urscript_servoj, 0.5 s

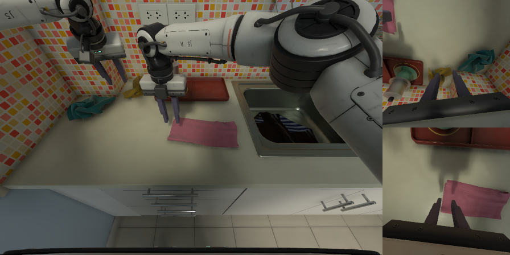R joints 106 -13 -114 50 -61 83 -117, 513 73 61, -1 -6 -100, -10 -99 6, 32. L joints 113 40 -106 84 -95 80 -116, 623 280 159, 41 15 -90, -35 94 0, 40. Torso joints 361. Base. Head 0 49. Camera 148 0 427, 66 0 -75, 0 -100 0
servoj([1.8522, -0.2323, -1.9930, 0.8652, -1.0627, 1.4534, -2.0415]) # right
rq_move(192) # right
servoj([1.9767, 0.6982, -1.8486, 1.4641, -1.6640, 1.3888, -2.0308]) # left
rq_move(176) # left
set_torso([0.361])
set_base([0.000, 0.000, 0.0000])
set_head([0.0008, 0.8506])

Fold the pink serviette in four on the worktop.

servoj([1.8206, -0.2330, -2.0072, 0.8724, -1.0802, 1.4231, -2.0344]) # right
set_base([0.000, 0.000, -0.0001])
set_head([0.0012, 0.8478])
